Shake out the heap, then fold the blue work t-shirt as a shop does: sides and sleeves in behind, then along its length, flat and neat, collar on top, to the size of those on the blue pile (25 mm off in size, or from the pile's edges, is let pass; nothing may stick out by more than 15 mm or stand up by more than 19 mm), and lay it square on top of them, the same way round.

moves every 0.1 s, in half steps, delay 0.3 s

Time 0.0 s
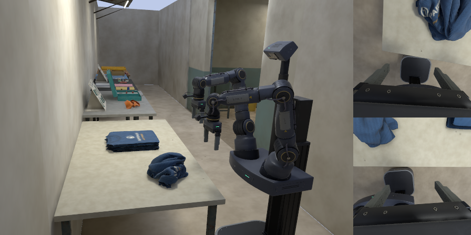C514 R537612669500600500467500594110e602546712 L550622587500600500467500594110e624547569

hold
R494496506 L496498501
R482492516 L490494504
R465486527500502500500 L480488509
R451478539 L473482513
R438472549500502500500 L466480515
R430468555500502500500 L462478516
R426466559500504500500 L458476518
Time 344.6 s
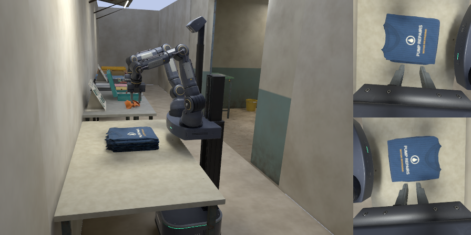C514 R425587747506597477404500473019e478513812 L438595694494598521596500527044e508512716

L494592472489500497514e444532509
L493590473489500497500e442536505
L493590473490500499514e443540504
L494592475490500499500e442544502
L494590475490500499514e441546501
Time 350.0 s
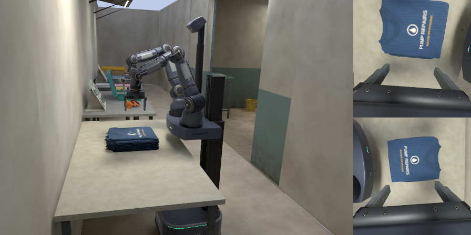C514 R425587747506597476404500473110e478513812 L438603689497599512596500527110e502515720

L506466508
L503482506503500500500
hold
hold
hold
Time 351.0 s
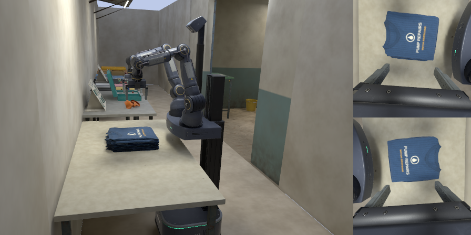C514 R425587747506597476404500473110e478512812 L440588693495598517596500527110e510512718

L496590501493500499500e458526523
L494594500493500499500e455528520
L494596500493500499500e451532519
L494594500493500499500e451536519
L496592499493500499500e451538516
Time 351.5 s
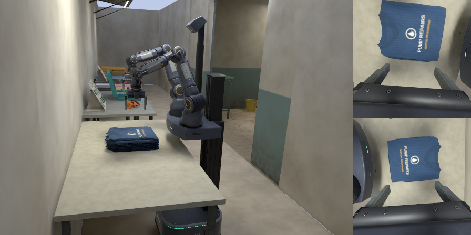C514 R425587747506597476404500473110e478512812 L438606693497599512596500527110e502516722

L494594500493500499500e449542515
L494594500493500499500e449544515
L496584501493500499500
L497576500493500499500
L497558500494500500500
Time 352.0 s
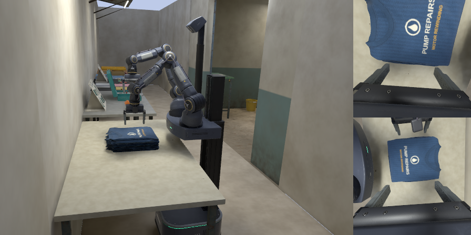C514 R425587747506597476404500473110e478513812 L436631693499600505596499527110e488526727

L497544500
L499530501499500501500
L500522500
L504518499e492512503
L503514497
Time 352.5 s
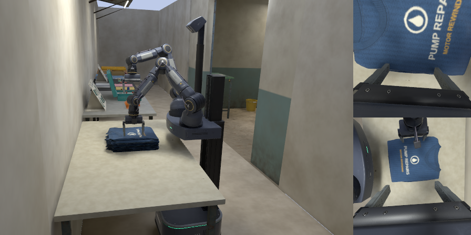C514 R425587747506597476404500473110e478513812 L435649693500600500596500527110e478536728

L503512497
L503510494
L504508493
L503508491
L503506494
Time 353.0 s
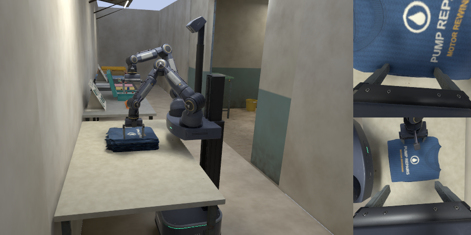C514 R425587747506597476404500473110e478513812 L435653693500600500596500527110e476538728

L504506493
L504504493
L503504494
L501504499
L501506499
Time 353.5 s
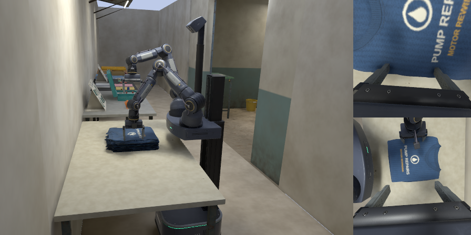C514 R425587747506597476404500473110e478513812 L436655691500600500596500527110e474539727

L501506499
L501506499
hold
hold
hold
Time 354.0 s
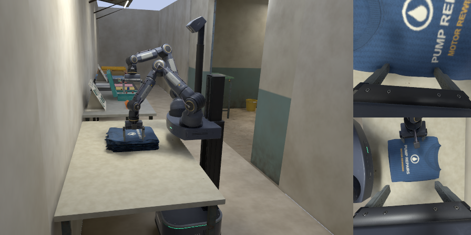C514 R425587747506597476404500473110e478513812 L436656690500600500596500527110e474539726

L501496499
L501492499
L503486500
L503480500
L503462500
L500444500e530474512
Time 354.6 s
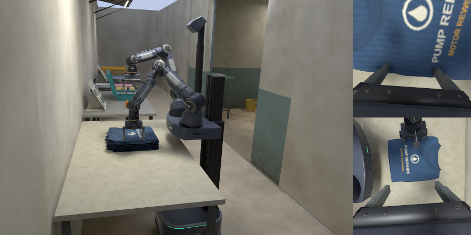C514 R425587747506597476404500473110e478513812 L436656690500600500596500527110e474539726

L501432501503500500500e535468509
L506424503504500501500e541462504
L507420501504500501500
L507420504506500503500
L506422503507500501500
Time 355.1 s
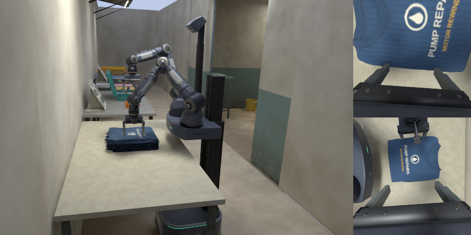C514 R425587747506597476404500473110e478513812 L436645690500600501596500527110e480533727

L507422501507500501500e544466490
L506422503507500501500e542472494
L509420506507500501500
L507422504507500501500
L507420504507500501500e539474485
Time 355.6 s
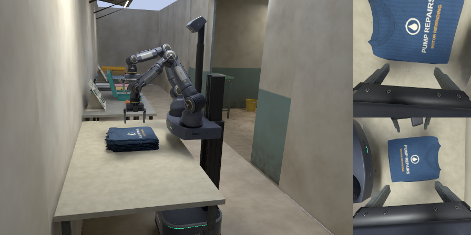C514 R425587747506597476404500473110e478512812 L437624691498600506596500527110e492523725

L507422504507500501500e537478488
L507422504507500501500e537480485
L506430503e532482484
L507436501504500501500e528486485
L506450503504500501500e520490488
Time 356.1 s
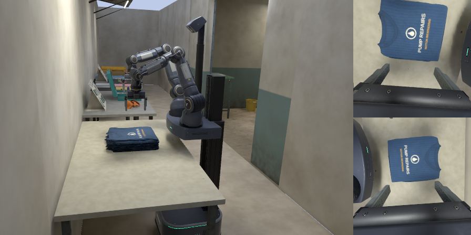C514 R425587747506597476404500473110e478512812 L439603692496599512596500527110e503515722

L504464501504500501500e513492490
L503480500
hold
L501500501
hold
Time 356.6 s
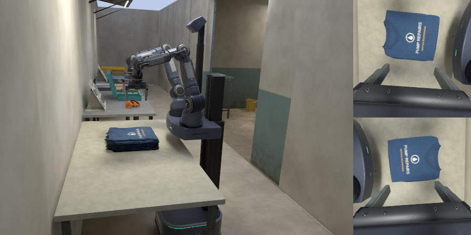C514 R425587747506597476404500473110e478513812 L440588693495599516596500527110e510512718

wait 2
R500516503503500500500
R496532507504500501493
R493554510506500503500
R490568513507500501487
R489580517509500503500
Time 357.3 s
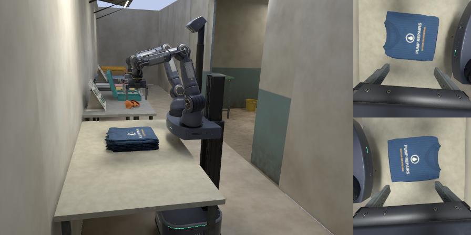C514 R425588747506597477404500473110e477512812 L440587693495598517596500527110e510512718

R485588519509500503481
R488590519510500504500
R486594520511500503494
R485592519510500504500
R485592519510500504494
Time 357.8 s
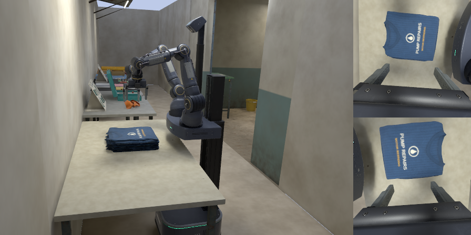C514 R422606751505598483404500473090e470515810 L440587693495598517596500527110e510512718

R486590517510500504500
R488594519510500504494
R486592520510500504500
R486588517510500504500
R489584511509502503500
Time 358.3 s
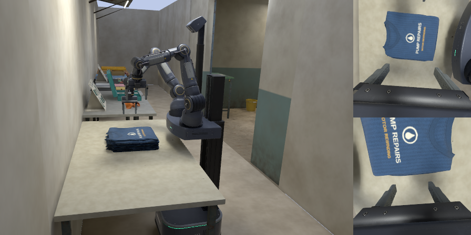C514 R418630755502600492404500473078e458521804 L440587693495599517596500527110e510512718

R493576507
R499560504501500501500
R501546501501500501497
R503526497
R503514494
